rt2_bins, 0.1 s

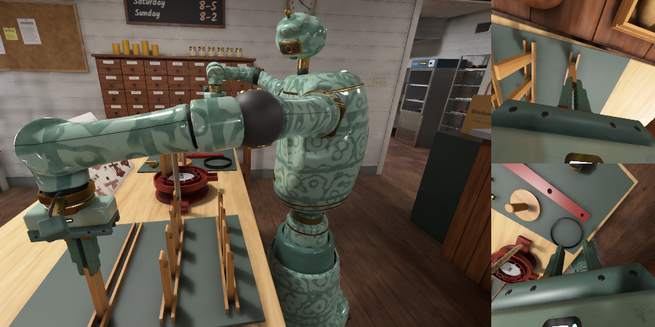R 420 -308 230, 0 1 -100, -59 -81 -1, 34. L 536 555 127, -1 0 -100, 98 18 -1, 6. Base. Camera 271 875 442, 0 -93 -36, -100 -1 2

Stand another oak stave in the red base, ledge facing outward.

0 128 128 128 128 128 128 176 128 128 135 128 128 128 255 128 128 128
